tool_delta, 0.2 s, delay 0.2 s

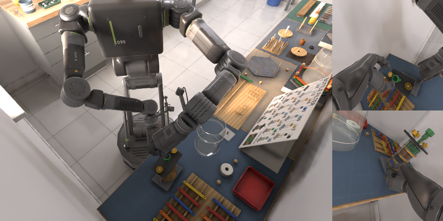R -37 883 436, 6 98 -18, 29 -19 -94, 0, tips 33 78 94, 29 111 121, 6 41 64, -10 38 59, -22 38 54. L -16 641 327, 0 100 0, 94 0 34, 43, tips 15 -18 124, 24 -76 126, 7 -76 125, -10 -40 66, -21 -39 60. Base. Camera 893, -1 79 61, 100 2 0

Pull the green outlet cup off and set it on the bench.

R499499505503499500500t500500500i500495502m500500500r500499501l500500500 L498501512500500500501t500500500i500500500m500499500r500500500l500500500 B500500500
